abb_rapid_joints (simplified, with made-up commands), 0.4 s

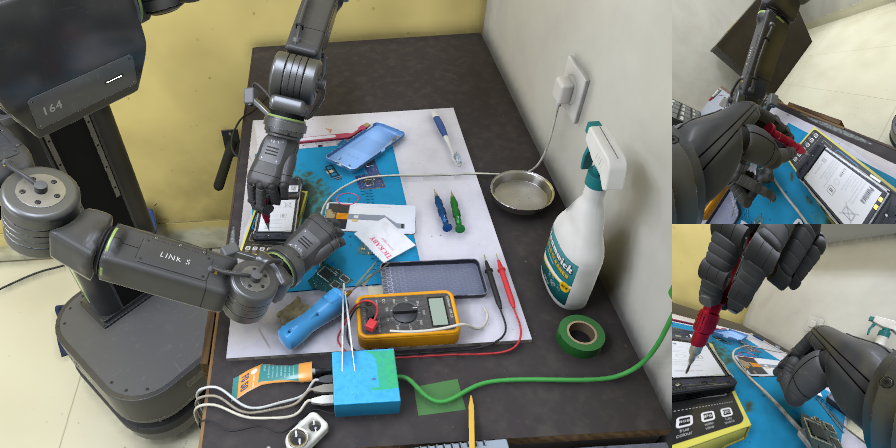R joints 71 4 -102 39 1 57 88, 553 129 38, -27 67 -69, 19 74 64, 0, tips 18 36 68, 15 37 103, 5 36 63, -8 34 55, -18 32 50. L joints 102 45 -113 108 106 -38 -14, 479 79 95, -6 -2 -100, -35 94 0, 4, tips 13 -32 104, 20 -51 106, 5 -45 103, -9 -36 47, -19 -35 43. Torso joints 609. Camera 1048 -332 707, -51 51 -69, 73 68 -5
T_ROB_R: MoveAbsJ [71.5,3.6,-102.0,38.9,1.4,57.0,88.2], v10, fine, tool0;
T_ROB_R: g_MoveTo 0.0;
T_ROB_R: Set_thumb [17.9,36.5,67.6];
T_ROB_R: Set_index [15.4,37.0,103.4];
T_ROB_R: Set_middle [5.2,36.3,62.8];
T_ROB_R: Set_ring [-8.4,33.8,55.4];
T_ROB_R: Set_little [-18.4,32.3,50.1];
T_ROB_L: MoveAbsJ [102.4,44.9,-112.9,108.4,106.4,-38.3,-14.2], v10, fine, tool0;
T_ROB_L: g_MoveTo 3.6;
T_ROB_L: Set_thumb [13.2,-31.9,103.8];
T_ROB_L: Set_index [19.9,-51.1,105.8];
T_ROB_L: Set_middle [5.0,-44.9,102.6];
T_ROB_L: Set_ring [-8.6,-36.5,47.3];
T_ROB_L: Set_little [-18.6,-34.9,42.7];
Set_torso [608.8];

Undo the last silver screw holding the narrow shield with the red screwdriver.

T_ROB_R: MoveAbsJ [71.3,3.5,-102.0,38.6,1.4,57.2,88.1], v10, fine, tool0;
T_ROB_R: Set_thumb [17.9,37.0,67.3];
T_ROB_R: Set_index [15.1,38.5,103.6];
T_ROB_R: Set_middle [5.2,36.3,62.7];
T_ROB_R: Set_ring [-8.3,33.8,55.3];
T_ROB_L: MoveAbsJ [91.1,31.0,-99.2,82.2,130.7,-76.8,-80.9], v300, fine, tool0;
T_ROB_L: g_MoveTo 0.0;
T_ROB_L: Set_thumb [16.3,-42.0,100.5];
T_ROB_L: Set_index [17.9,-39.5,101.7];
T_ROB_L: Set_middle [5.0,-45.7,102.5];
T_ROB_L: Set_ring [-8.7,-36.6,47.2];
T_ROB_L: Set_little [-18.4,-34.9,42.7];
Set_torso [610.3];
